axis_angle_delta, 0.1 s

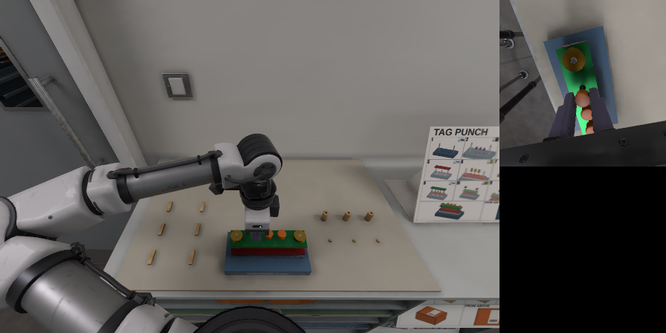R 517 -16 1013, -1 0 -100, 100 -1 -1, 19. Base. Head 0 42. Camera 254 0 1458, 74 0 -67, 0 -100 0

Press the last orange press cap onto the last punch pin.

position: 0.0 0.0 -0.4; rotation: 0.24 -0.97 0.01 0.1; gripper: 0.1
base: 0.0 0.0 0.0
head: 0.0 0.1
